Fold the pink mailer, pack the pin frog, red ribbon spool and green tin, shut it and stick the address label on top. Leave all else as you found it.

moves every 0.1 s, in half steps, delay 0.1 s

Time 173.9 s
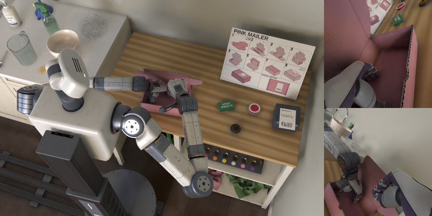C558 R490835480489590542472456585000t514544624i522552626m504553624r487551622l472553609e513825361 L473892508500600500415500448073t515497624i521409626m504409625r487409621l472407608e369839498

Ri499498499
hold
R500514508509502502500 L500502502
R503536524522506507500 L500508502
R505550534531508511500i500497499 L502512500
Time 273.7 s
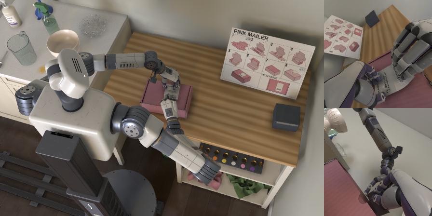C558 R482872494506544590469415543000t515540624i521549625m505550623r487545621l473549609e522828379 L486875513491600501401491505026t515475624i521433625m504434625r487432621l472430609e386814507

Lt500497500i500499501
Lm500496502
Rt502506498m500498500 Lt500496500i501498501
Rt501502500i500499500m500499500 Lm500496502
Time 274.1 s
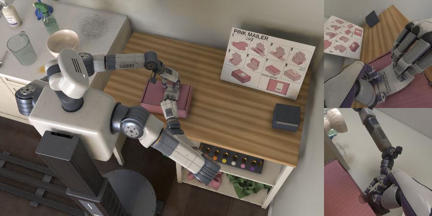C558 R482872494506544590469415543000t515540624i521550626m505550624r487545621l473549609e522828379 L486875513491600501401491505027t515476625i521434625m504434624r487432621l472430609e386814507

R502500502t500499500i500501500m500501500r500501500l500501500 Lt499496499
Rt500496500i500505501m500503499r500504500l500504500 Lt499496499
Rt500494500i500505501m500505500r500506500l499505500 Lt499496499m499496502
Rt499489500i500512500m500510501r500513500l499515501 L498512500t499496499i500498501
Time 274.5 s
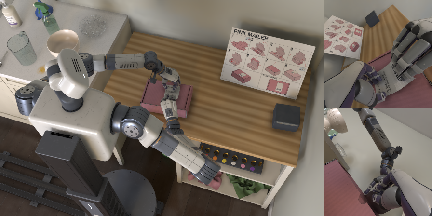C558 R482871494506544590469415543000t516539624i521551626m505551624r487546621l473550609e522828379 L486875513491600501401491505026t516475625i521433625m504433625r487432621l472430609e386814507

Rt499488500i500511500l500512500 Lm499496501
Rt498489500i500506499r500508500l501506500 Lt499495498
Rt498492500m500502500r500506500l501503499 Lm500496501
hold
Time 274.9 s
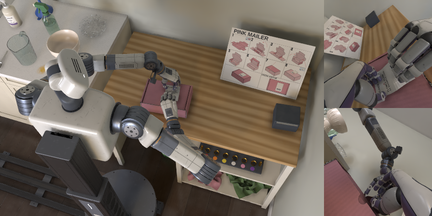C558 R482871494506543590469415543019t516528624i521564626m505561625r487559621l473564609e522828379 L486875513491600501400491505027t516474624i521433626m503432625r487432621l472430609e386814507

R502500502t499503501l500502500 Lt498495499
Rt500506501 Li500498500
Rt501507501
R500500502t500504500 Lm500498501
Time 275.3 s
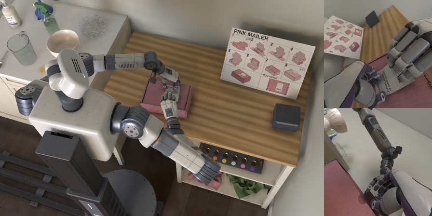C558 R482871494506544590469415543021t514526624i521563626m505562625r487563621l473565609e522828379 L486875513491600501401491505027t516474624i521433626m504432625r487432621l472430609e386814508

R502498498
R500500484 Lt499497500i500499500r500504500l500504500
R501502467 Lt500494499i500503499m500501500r500505500l500505500
R503500458500502500500 Lt501491498i500505499m500502499
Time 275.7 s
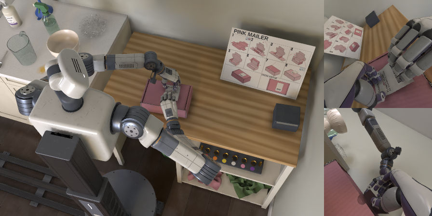C558 R482871492506544590469415543016t515531625i521563626m505562625r487563621l473566609e522827378 L486875513491600501401491505027t515474624i521432625m504432625r487433622l472431609e386814508

R505496458500504500500 Lt501490497
R514494460500506500500e511468487 Lt501490498
R525490464500510500500e514464489
R536484467500516502500e513464487 Lt500492498
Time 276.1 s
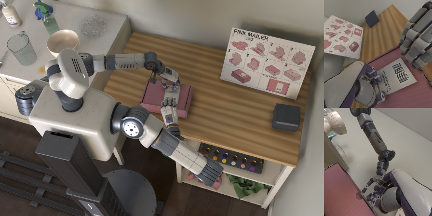C558 R483870483508544590470415544016t515531625i521563626m505562625r487563621l473566609e524821374 L486875513491600501401491505023t515473624i521436624m504433624r487437621l472435609e386814507

R544482470500520500500 Lt500494499i500500501
R550478475500522500500 Lt500496499i500499501m500499501
R555478482500524500500 Lt500497499i500498500
R560476485500526500500 Lt500498500i500497501
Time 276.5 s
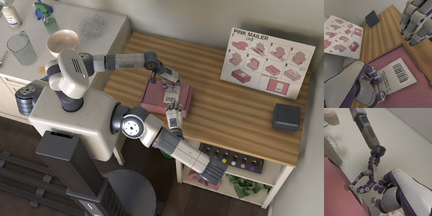C558 R491867476518544588475415547016t515531625i521563626m505562625r487563621l473566609e527812372 L486875513491600501401491505023t515473624i521437625m504434624r487437621l472435609e386814507

R563476488500526500500
R563476490500526500500 Lt500498500m500498501
R560478493500524500500 Lt500499500i500496501
R536486496500516500500
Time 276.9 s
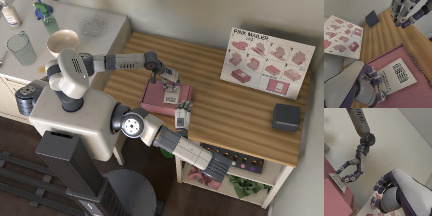C558 R506861473536544582486415551016t515531625i521563626m505562625r487563621l473566609e531804372 L486875513491600501401491505023t515474624i521437625m504434624r487437621l472435609e386814507

hold
R502500502
hold
Lt500500499
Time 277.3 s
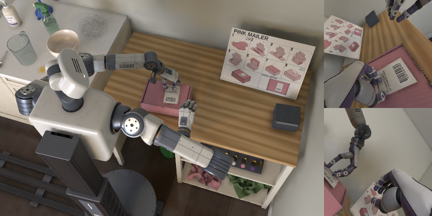C558 R511859472542544580490415552016t515531625i521563626m505562625r487563621l473566609e532802373 L486875513491600501401491505023t515474625i521437624m504434624r487437621l472435609e386814507

hold
R502502502
Lt500498500
R502502502 Lt500495500i500498501m500499501
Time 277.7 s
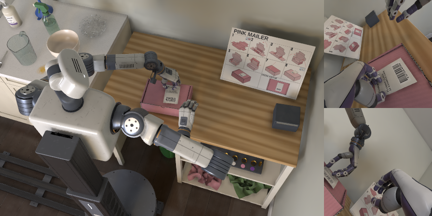C558 R511859472542544580489415552016t515531625i521563626m505562625r487563621l473566609e532802373 L486875513491600501401491505024t515474624i521437624m504434624r487437621l472435609e386814507

Lt500493499i500499500m500500501
hold
Lt500496499i500498500m500499500
L499504496t500497500i500497501m500498501
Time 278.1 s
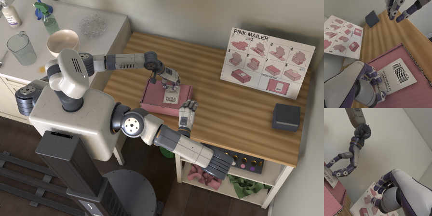C558 R511859472542544580489415552016t515531625i521563626m505562625r487563621l473566609e531802373 L486875513491600501401491505023t515474624i521437624m504434624r487437621l472435609e386814507

L497492488t500498500
L497486470t500499500i500497501
L497492451
L496506454m500501500r500495500l501495500
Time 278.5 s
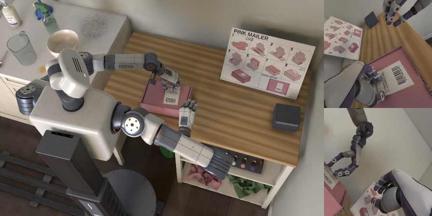C558 R511859472542544580490415552016t515531625i521563626m505562625r487563621l473566609e532802373 L486874510490600501401490505024t514472624i521434625m504432625r487437621l472435609e385814508

L498518474t500501500i500499500e497506497
L500520490e503502497
L500512498l500499500
L500500502500500500500m500498501
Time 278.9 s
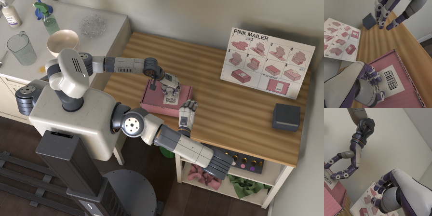C558 R511859472542544580489415552016t515531625i521563626m505562625r487563621l473566609e531802373 L486875504491600501401491505023t515473624i521435624m504434624r487432621l473430609e385814508

Li501497501
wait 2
Lm501499501
L500504500
L498510498498500502500
L497510495m500498500
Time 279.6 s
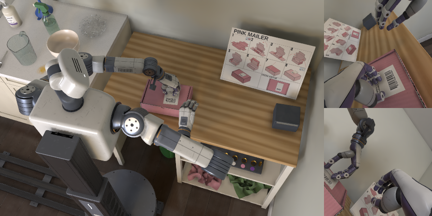C558 R511859472542544580490415552016t515531625i521563626m505562625r487563621l473566609e531802373 L486875504491600501401491505025t515473624i521433625m504433625r487432621l473430609e385814508

L495498489i499498501m500498501
L493490477
L493490461
L492502455i500501499m500501499
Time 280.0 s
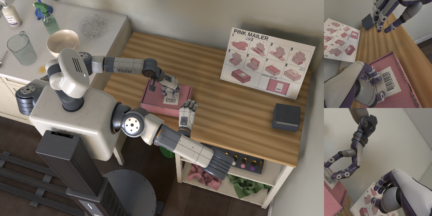C558 R511859472542544580490415552016t515531625i521563626m505562625r487563621l473566609e531802373 L485874500490600500401490505027t515473624i521431626m504431626r487432621l473430609e384814508

L495516468
L497522484
L499514496
L498510498i501499501
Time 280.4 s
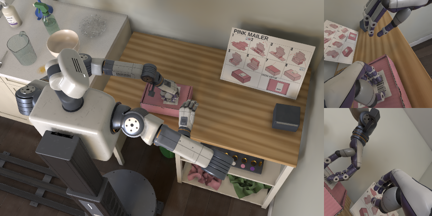C558 R511859472542544580490415552016t515531625i521563626m505562625r487563621l473566609e531802373 L484876495491600500401491505025t515473624i520434625m504433624r487432621l473430609e384816508

L500496498m499499501
L503488497i501498501
L516490497m500499501
L521502495
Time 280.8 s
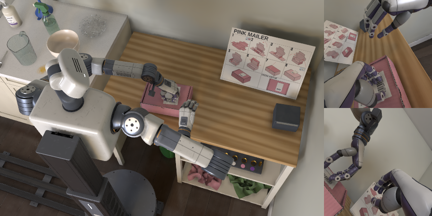C558 R511859472542544580490415552016t515531625i521563626m505562625r487563621l473566609e531802373 L485874494490600500401490505026t515473624i521432625m504433625r487432621l473430609e384816508

L516516497
L506520499i500501500m500501500
L500514500
L497510503
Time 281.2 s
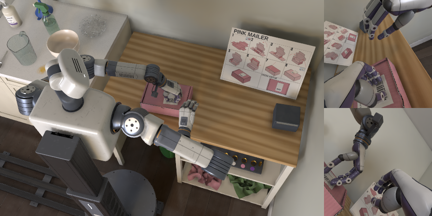C558 R511859472542544580490415552016t515531625i521563626m505562625r487563621l473566609e531802373 L488876494491600500401491505024t515473624i521434625m504434625r487432621l473430609e387816506

L498496509i500498500m500497500
L500488520
L507488541i500499500m500498500
L508498547m500500501
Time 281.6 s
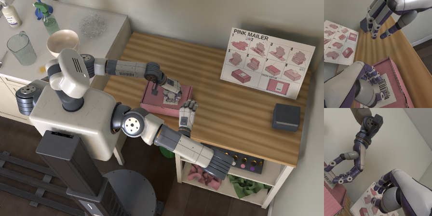C558 R512859472542544580490415552016t515531625i521563626m505562625r487563621l473566609e531802373 L488874497490600500401490505026t515473624i521432625m504432625r487432621l473430609e387815506

L505514534m500501500
L503522516m500501500
hold
L497510507
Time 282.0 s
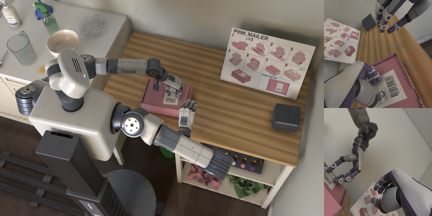C558 R511859472542544580489415552016t515531625i521563626m505562625r487563621l473566609e531802373 L490875502491600500401491505024t515473624i521434625m504435624r487432621l473430609e389815505

L497498513
L500488527m500497501
L505490542m500498501
L506498546e514486499
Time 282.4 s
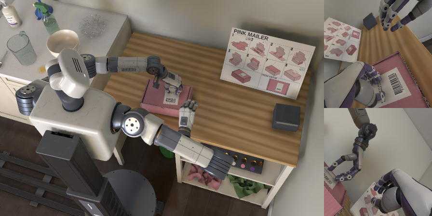C558 R511859472542544580490415552016t515531625i521563626m505562625r487563621l473566609e531802373 L490874506490600500401490505026t515473624i521432625m504432625r487432621l473430609e389815506

L503512534m500501500
L502518516
L501516506
L497514505
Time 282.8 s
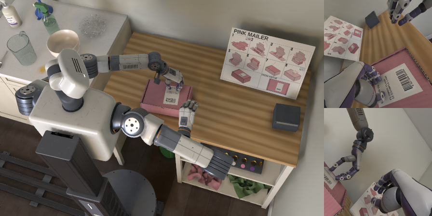C558 R511859472542544580489415552016t515531625i521563626m505562625r487563621l473566609e531802373 L491875512491600500401491505024t515473624i521434625m504434625r487432621l473430609e391813505

Lm500498501
Lm500497501
Li499497501
hold
Rt500492500i500508500m499508501r500508500l500507500 L495506505t500509500i499488501m500487501r500492500l500491500
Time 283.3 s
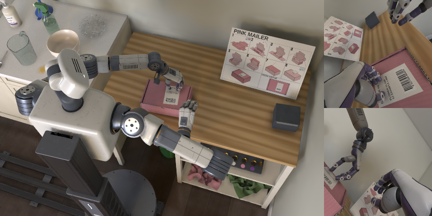C558 R511859472542544580489415552016t515531625i521563626m505562625r487563621l473566609e531802373 L491875512491600500401491506024t515473624i521434625m504434624r487432621l473430609e391814505

Rt500485500i500515500m500514501r500511501l500513500 L495486507t500516500i499478501m500477501r500485500l500484500
Rm500514500r500511500l500513500 L488468509i499476500m500477500r500488500
Rr500508500 L464456502i500489500m500490500r500492500
Rr500505500 L434458498i501502500m500502500r500497500
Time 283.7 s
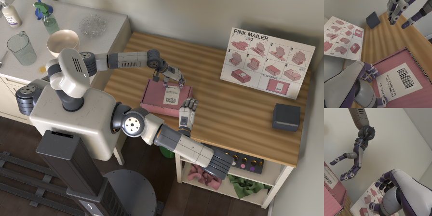C558 R512859472542544580490415552041t515519625i521576626m504575626r487573622l473577609e531802373 L489872513490600500401490505057t514486624i520414626m504414625r487419622l473416609e389812507

L411464495i501506500m500506500
L399466496e399484543
L397468496
L396470494
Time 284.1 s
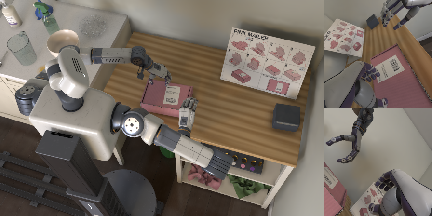C558 R511859472542544580489415552046t515516625i521578626m504578625r487578622l473580609e531802373 L472864512491600501401491505058t514489624i521416625m504416625r487417622l473414609e371810516

L398468492
L408472494
L446484498
L485496499
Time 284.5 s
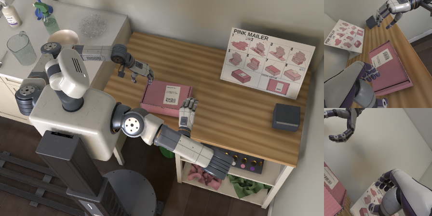C558 R511859472542544580489415552046t515516625i521578626m504578625r487578622l473580609e531802373 L451857511491600501401491505058t514489624i521417625m504417625r487417622l473414609e349807520

hold
hold
hold
hold
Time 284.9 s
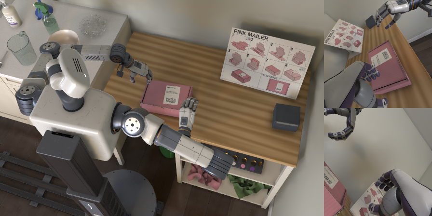C558 R512859472542544580490415552046t515516625i521578626m504578625r487578622l473580609e531802373 L449856511490600500401490505058t514489624i521417625m504417625r487417622l473414609e348807520

R496498499 L498500500
R498498498
hold
hold
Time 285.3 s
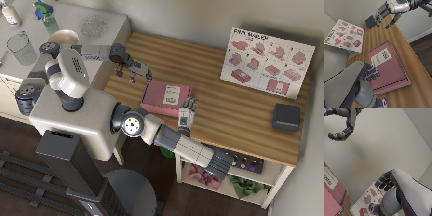C558 R511859472542544580490415552046t515516625i521578626m504578625r487578622l473580609e531802373 L449856511490600500401490505058t514489624i521417625m504417625r487417622l473414609e348807520

L498500500
hold
hold
hold
R500500500
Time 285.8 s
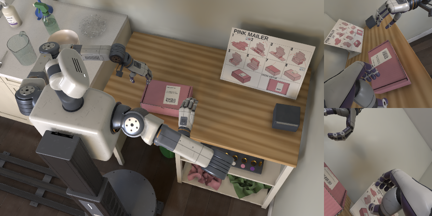C558 R511859472542544580490415552046t515516625i521578626m504578625r487578622l473580609e532802373 L448856511490600500401490505058t514489624i521417625m504417625r487417622l473414609e348807520

hold
hold
hold
hold
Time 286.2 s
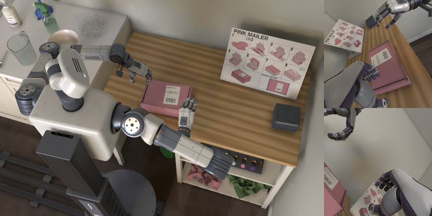C558 R511859472542544580490415552046t515516625i521578626m504578625r487578622l473580609e532802373 L448856511490600500401490505058t514489624i521417625m504417625r487417622l473414609e348807520

hold
hold
hold
hold
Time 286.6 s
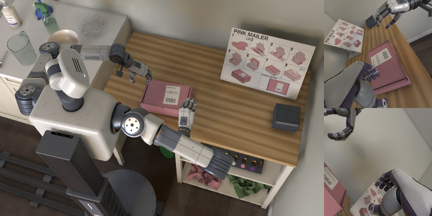C558 R511858472542544580490415552046t515516625i521578626m504578625r487578622l473580609e532802373 L448856511490600500401490505058t514489624i521417625m504417625r487417622l473414609e348807520

done
